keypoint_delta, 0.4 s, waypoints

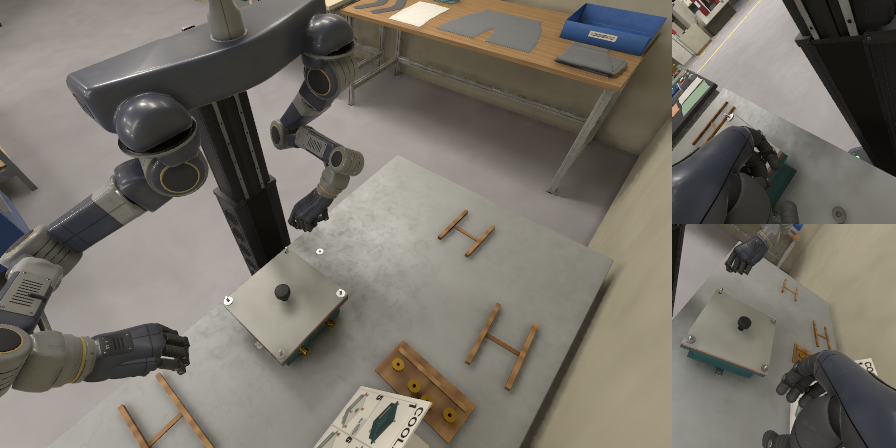R -335 595 209, 0 100 0, 85 1 53, 40, tips 15 19 124, 21 74 126, 4 74 125, -13 75 122, -28 76 109. L -114 770 651, 0 100 0, 93 0 38, 21, tips 16 -21 106, 17 -72 107, 6 -44 74, -10 -40 65, -21 -39 59. Base. Camera 916, -4 76 65, 100 5 0

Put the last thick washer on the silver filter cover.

R500500500497500496504500502t500500500i500499500m500500500r500500500l500500500 L510530510497500496503500504t500500500i501501500m500500501r500500500l500500501 B500500500
